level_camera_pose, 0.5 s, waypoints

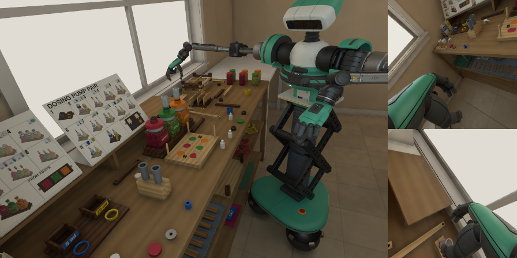R -171 444 1535, 0 100 1, -100 0 -9, 58, tips 15 10 124, 24 83 125, 6 83 125, -10 41 66, -22 39 59. L 348 464 694, 0 100 1, 85 -1 52, 38, tips 15 -20 125, 24 -73 125, 7 -73 126, -10 -40 66, -21 -39 60. Base. Camera 670, -5 48 87, 99 10 0
R457611634500600501400500491058t500500500i500500500m500500500r500500500l500500500 L587616423500600501585499552038t500500500i500500500m500500500r500500500l500500500 B500500500

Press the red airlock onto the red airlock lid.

R453634652500600501400500492058r500500499
